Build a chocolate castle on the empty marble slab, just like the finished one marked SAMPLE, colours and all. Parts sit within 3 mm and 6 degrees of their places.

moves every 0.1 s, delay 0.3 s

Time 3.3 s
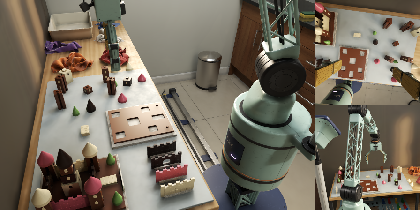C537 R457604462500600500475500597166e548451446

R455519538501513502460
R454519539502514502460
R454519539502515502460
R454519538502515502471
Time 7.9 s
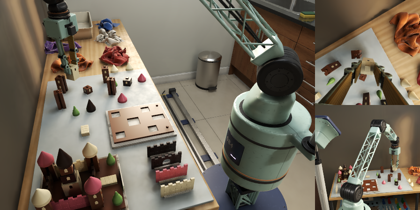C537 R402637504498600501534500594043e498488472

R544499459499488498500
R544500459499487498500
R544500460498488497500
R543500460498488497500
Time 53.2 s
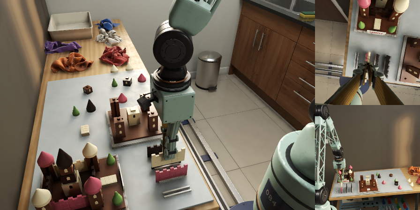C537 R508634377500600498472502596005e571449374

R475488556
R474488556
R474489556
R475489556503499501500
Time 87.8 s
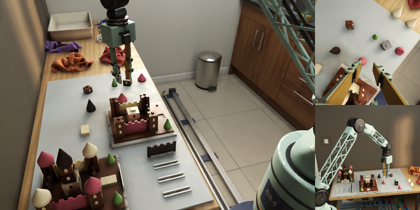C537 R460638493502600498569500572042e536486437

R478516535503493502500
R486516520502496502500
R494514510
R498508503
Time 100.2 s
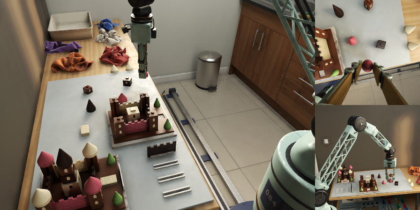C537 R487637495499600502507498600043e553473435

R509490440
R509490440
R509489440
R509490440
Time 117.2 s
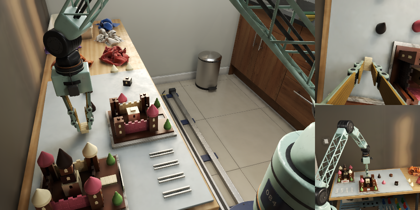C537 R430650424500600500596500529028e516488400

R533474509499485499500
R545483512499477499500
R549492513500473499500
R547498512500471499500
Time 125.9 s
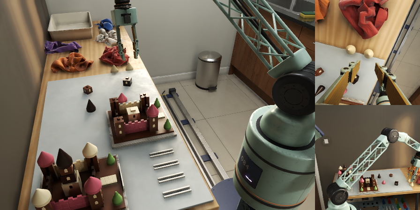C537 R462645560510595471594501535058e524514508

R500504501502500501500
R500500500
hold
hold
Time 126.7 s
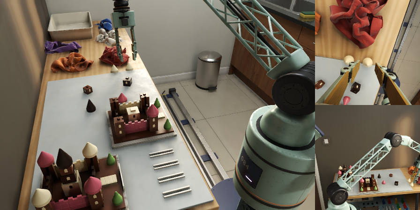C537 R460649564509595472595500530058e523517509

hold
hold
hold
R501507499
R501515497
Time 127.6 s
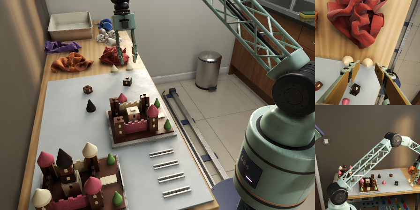C537 R460655562509595471595500530058e523518510

R501504499
hold
hold
R500499500500500500482
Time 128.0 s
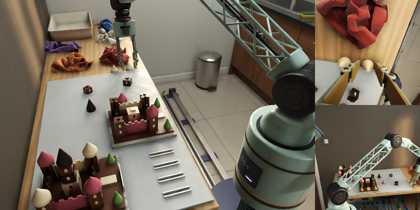C537 R461661561509595472595500530058e522520510

hold
hold
hold
hold
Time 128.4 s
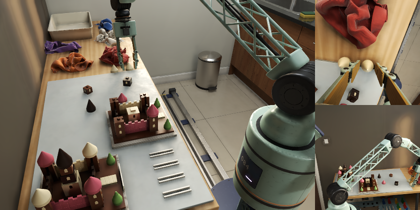C537 R461661561509595472595500530048e522519510

hold
R500501500
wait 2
R500493497
R502485491
R506479476501500500500
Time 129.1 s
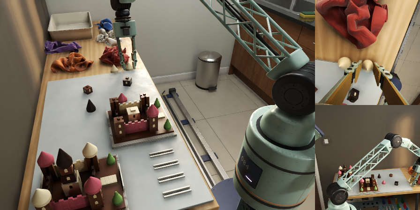C537 R461661561509595472595500530043e522519510

R510480462502500500500
R512480450504500501500
R514481446504500501500
R514481444504500500500
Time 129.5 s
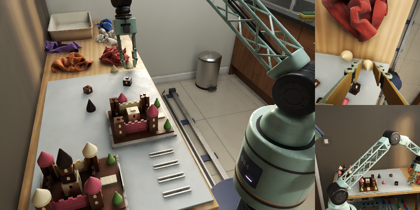C537 R464654551508596473595500530043e525508502

R514482444504500500500
R514481443504499500500
R514481444504499501500
R514482444503500501500
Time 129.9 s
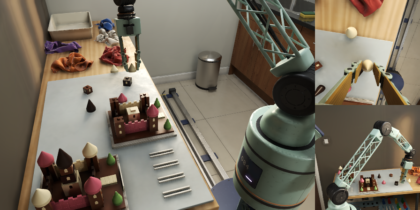C537 R470646526506598481595500530043e532486483

R515482444503500500500
R514482444503500500500
R513482444504500500500
R514482444503500500500
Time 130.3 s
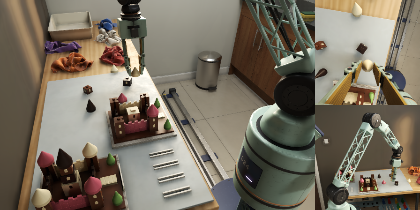C537 R477639502503599489595501530043e541469462

R514483444502500500500
R514483446502500500500
R512485448501500500500
R511491457500500500500
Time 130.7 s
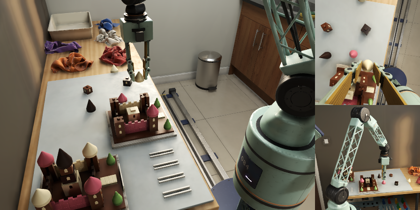C537 R484631477501600497595500530043e551457442

R508498469
R504507482498499499500
R501512493
R499512499498500499500
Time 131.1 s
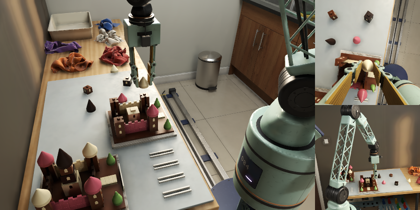C537 R489627458499600502595500530043e560451429

R500507500
R500503500
hold
hold
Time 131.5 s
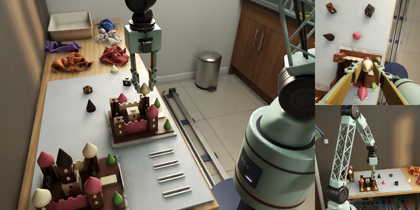C537 R489631456500600500595500530043e556453430

hold
R499501501
R499504501
R499505501
R499505501
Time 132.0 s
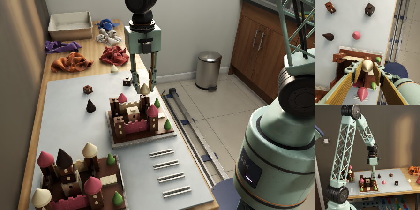C537 R489632456500600500595500530043e556453431

R499505501
R500506500
R500505500
R500503500
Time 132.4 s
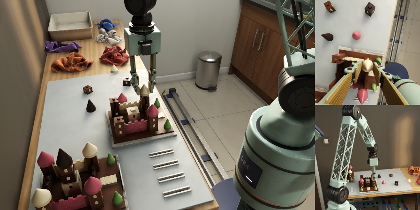C537 R489634457500600500595500530043e553454432

hold
hold
R500500500500500500513
hold
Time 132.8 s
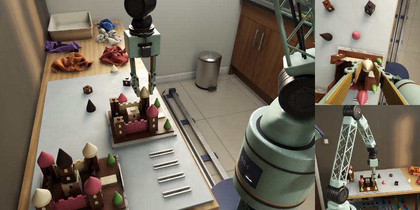C537 R489635457500600500595500530043e552455432

hold
hold
hold
hold
R500491500
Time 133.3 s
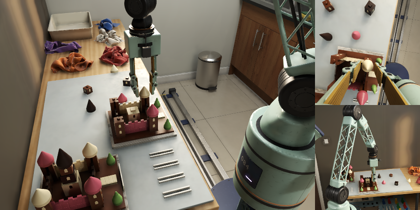C537 R489635457500600500595500530056e552455432

R499481502
R497476509500501500500
R492479519500503500494
R486490533500506500500
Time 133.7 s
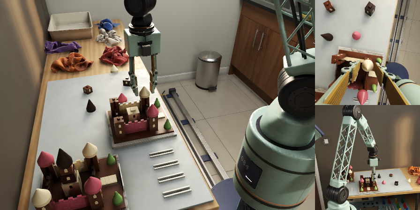C537 R489631457500600500595500530056e556453431

R482503545500510499500
R479514552500512499500
R478519554501514500500
R478522555502515501500
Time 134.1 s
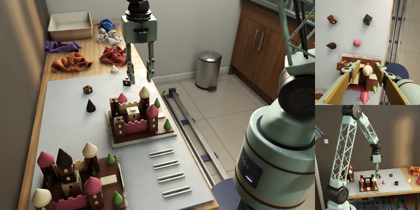C537 R483626470500600499598500521050e554454437

R478523556503515501500
R479522555503514501500
R478522553503513501500
R481523548503510501500
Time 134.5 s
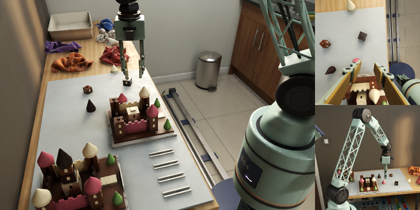C537 R473635494501600498600499500050e542465453

R485522538503507501500
R491520523
R496516510503501502500
R499509503
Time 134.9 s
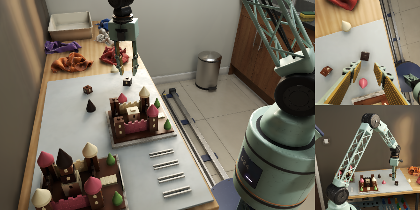C537 R464644514502600498599498484050e532477467

hold
R500499500501500501500
hold
hold
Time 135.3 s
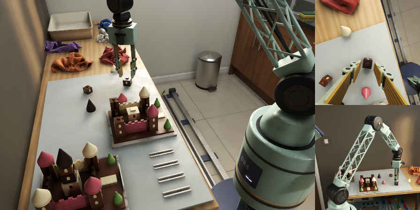C537 R463649517500600500599500483050e530479469

R500507500
R500514500500501500500
R500521500
R501521500
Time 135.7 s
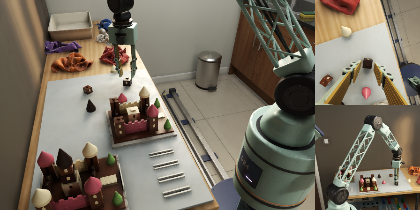C537 R463649517500600500599500483050e530480469

R500517500
R500510500
hold
hold
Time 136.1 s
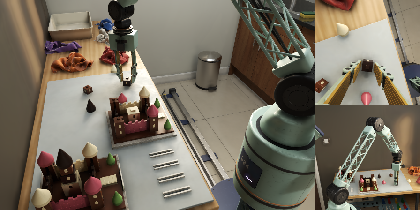C537 R463658517500600500598500482050e526484472

R500500500
R500500500500500500483
hold
hold
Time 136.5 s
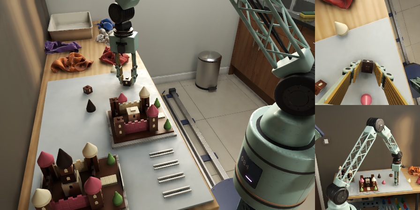C537 R463659517500600500598500482050e525484472

hold
hold
R500501500
hold
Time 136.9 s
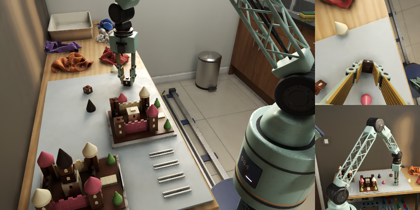C537 R463659517500600500598500482035e525484473

hold
R500492498
R501482493500499500500
R504473477500497500500
R507471462500496500500
R508472450500493500500
R509475444500491499500
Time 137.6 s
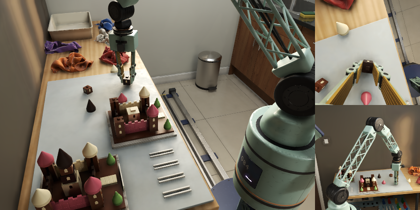C537 R464654515500600500599500484035e529479468

R510478441499490499500
R510478441498489499500
R510478442498488498500
R510478441498488498500
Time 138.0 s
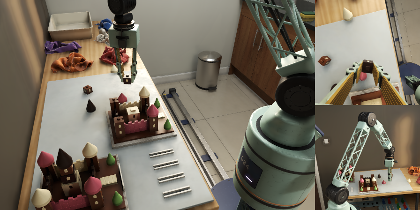C537 R468642492499600502600501495035e537467450

R510478441498488499500
R510479441497489499500
R510483443497491499500
R509489447497492499500
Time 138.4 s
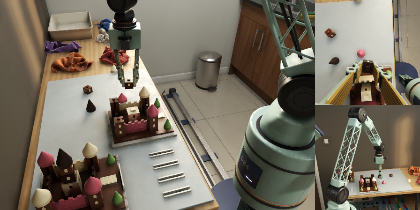C537 R473632466499600502599501512035e547457433

R507501456497494498500
R505513469497496498500
R502520484497498499500
R501519494
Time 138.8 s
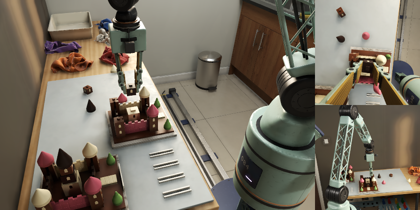C537 R477626443499600502597500526035e553453421

R500515499
R501510500
hold
hold
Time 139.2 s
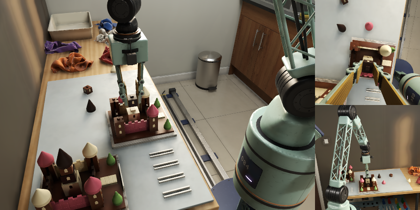C537 R478634436500600501596500528035e547455421

hold
hold
R499501500
R499503500
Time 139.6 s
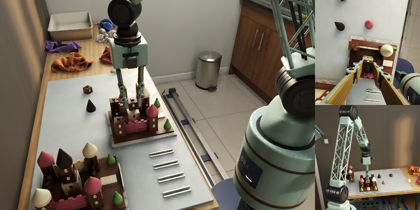C537 R478635436500600500596500528035e547456422

R499505500
R500505500
R500505500
R500505500
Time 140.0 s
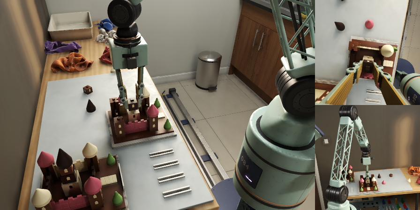C537 R478636436500600500596500528035e546456422

R500505500
R500504500
hold
hold
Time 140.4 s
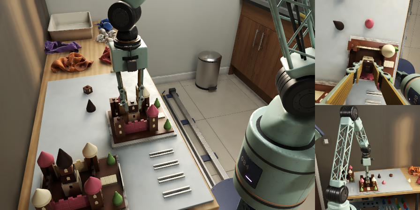C537 R478639436500600500596500528035e544457422

hold
R499500500500500500512
hold
hold
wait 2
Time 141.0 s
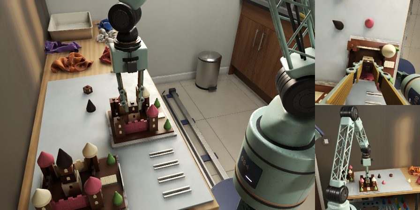C537 R478639436500600500596500528035e543458422

hold
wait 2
R501491500
R500481500
R496472504500499500500
